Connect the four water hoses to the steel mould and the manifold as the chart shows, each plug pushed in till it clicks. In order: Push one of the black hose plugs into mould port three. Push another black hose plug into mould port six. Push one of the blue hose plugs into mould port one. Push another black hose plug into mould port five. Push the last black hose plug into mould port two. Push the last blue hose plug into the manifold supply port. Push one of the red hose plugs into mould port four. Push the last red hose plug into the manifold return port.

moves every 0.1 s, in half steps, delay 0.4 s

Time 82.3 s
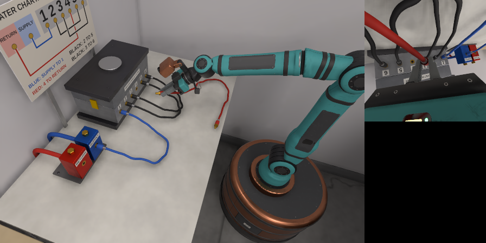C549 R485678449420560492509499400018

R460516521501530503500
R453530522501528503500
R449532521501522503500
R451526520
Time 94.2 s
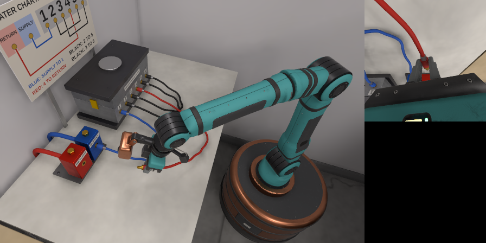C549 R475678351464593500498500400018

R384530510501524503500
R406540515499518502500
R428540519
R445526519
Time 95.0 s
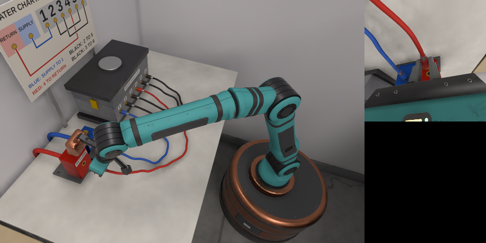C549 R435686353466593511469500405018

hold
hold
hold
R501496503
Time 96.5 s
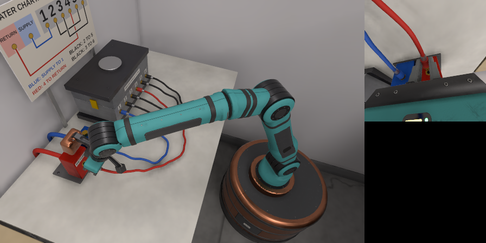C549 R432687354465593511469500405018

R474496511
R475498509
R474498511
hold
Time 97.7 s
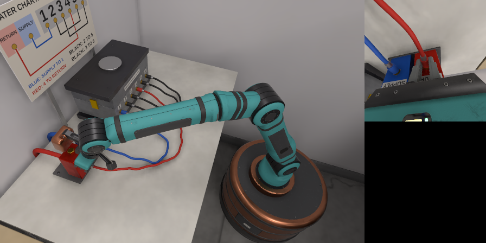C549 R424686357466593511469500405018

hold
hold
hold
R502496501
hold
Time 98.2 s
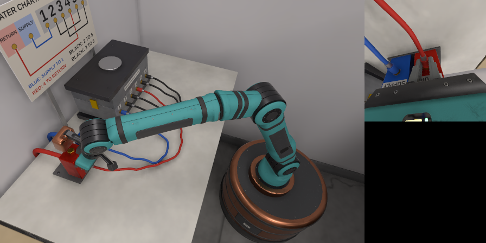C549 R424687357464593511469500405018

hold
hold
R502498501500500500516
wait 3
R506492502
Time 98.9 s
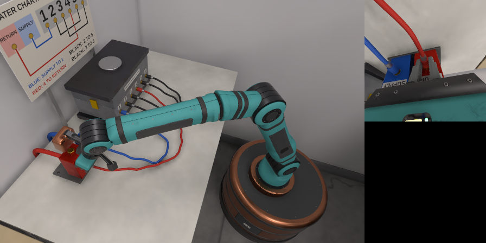C549 R424687357464593511469500405018

R518472498499500497500
R535450492
R556428488500492500500
R578420483500484500500
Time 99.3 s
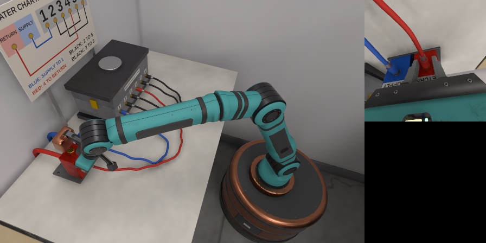C549 R424687357464593512469500405034

R597422482499472502500
R611430479499462502500
R622440479500454504500
R625446478500450504500
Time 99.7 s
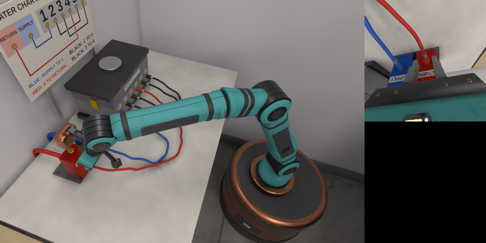C549 R430679355465593511471500404034

R628450479500450504500
R628452479499450502500
R625456478499454502500
R618458479499458502500
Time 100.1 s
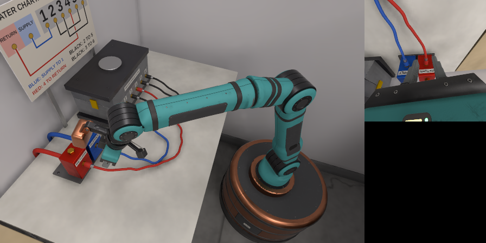C549 R449668351462592503493500400034

R603464483499466502500
R589468486497474501500
R571474489498482499500
R552480493498490499500
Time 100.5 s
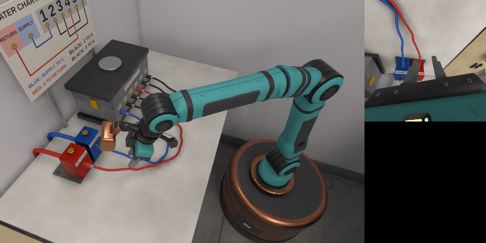C549 R470660348460591492521501402034

R531486497
R515492500500498500500
hold
hold
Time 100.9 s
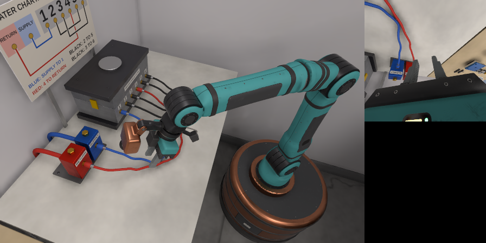C549 R484655345461591486536500407034

hold
hold
hold
hold
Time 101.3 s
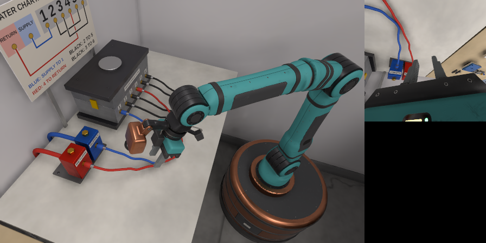C549 R487654345461591485537500407034

hold
hold
hold
hold
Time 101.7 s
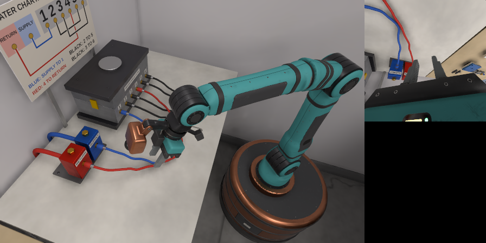C549 R487654345461591485537500407034

hold
hold
hold
hold
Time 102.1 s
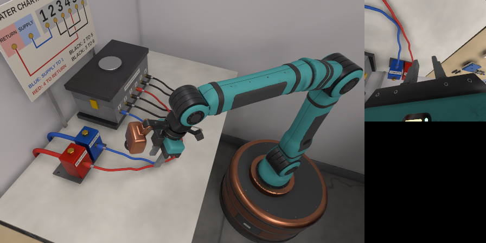C549 R487654345461591485537500407034

done
